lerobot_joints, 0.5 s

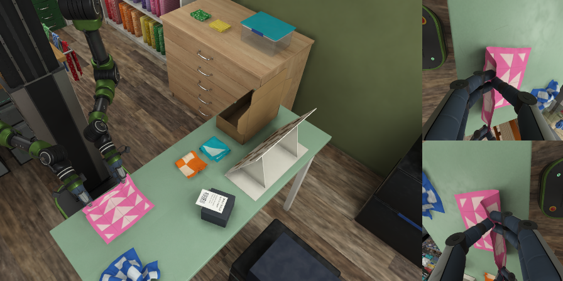R joints -21 -25 115 -34 -36 -136, 431 -137 88, 35 5 -93, -93 8 -35, 0, tips 0 -5 145, 12 4 146, -12 5 146. L joints -41 -16 109 -45 -48 -121, 434 22 89, 35 -7 -93, 94 -1 35, 0, tips 0 4 146, 12 -4 148, -12 -6 148. Torso joints 723. Base. Camera 1181 -232 1204, -44 47 -77, 71 70 2
{"right_j1.pos": -21.1, "right_j2.pos": -24.7, "right_j3.pos": 114.8, "right_j4.pos": -33.9, "right_j5.pos": -36.3, "right_j6.pos": -135.5, "right_grip.pos": 0, "right_thumb_x.pos": 0.0, "right_thumb_y.pos": -5.0, "right_thumb_z.pos": 144.5, "right_index_x.pos": 11.5, "right_index_y.pos": 4.1, "right_index_z.pos": 145.8, "right_middle_x.pos": -11.5, "right_middle_y.pos": 5.0, "right_middle_z.pos": 145.8, "left_j1.pos": -41.0, "left_j2.pos": -15.9, "left_j3.pos": 108.7, "left_j4.pos": -45.1, "left_j5.pos": -47.8, "left_j6.pos": -121.5, "left_grip.pos": 0, "left_thumb_x.pos": 0.0, "left_thumb_y.pos": 3.6, "left_thumb_z.pos": 145.8, "left_index_x.pos": 11.5, "left_index_y.pos": -4.5, "left_index_z.pos": 147.9, "left_middle_x.pos": -11.5, "left_middle_y.pos": -5.8, "left_middle_z.pos": 148.1, "t1.pos": 723.2, "forward.pos": 0.0, "left.pos": 0.0, "turn_left.pos": 0.0}

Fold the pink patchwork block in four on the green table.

{"right_j1.pos": -13.0, "right_j2.pos": -8.0, "right_j3.pos": 108.6, "right_j4.pos": -10.2, "right_j5.pos": -60.0, "right_j6.pos": -158.6, "right_grip.pos": 0, "right_thumb_x.pos": 0.0, "right_thumb_y.pos": 5.9, "right_thumb_z.pos": 139.4, "right_index_x.pos": 11.5, "right_index_y.pos": -4.5, "right_index_z.pos": 142.0, "right_middle_x.pos": -11.5, "right_middle_y.pos": -2.9, "right_middle_z.pos": 142.7, "left_j1.pos": -29.5, "left_j2.pos": -1.5, "left_j3.pos": 102.0, "left_j4.pos": -18.2, "left_j5.pos": -62.0, "left_j6.pos": -147.0, "left_grip.pos": 0, "left_thumb_x.pos": 0.0, "left_thumb_y.pos": -10.6, "left_thumb_z.pos": 139.1, "left_index_x.pos": 11.5, "left_index_y.pos": 9.0, "left_index_z.pos": 141.2, "left_middle_x.pos": -11.5, "left_middle_y.pos": 8.1, "left_middle_z.pos": 142.1, "t1.pos": 723.1, "forward.pos": 0.0, "left.pos": 0.0, "turn_left.pos": 0.0}
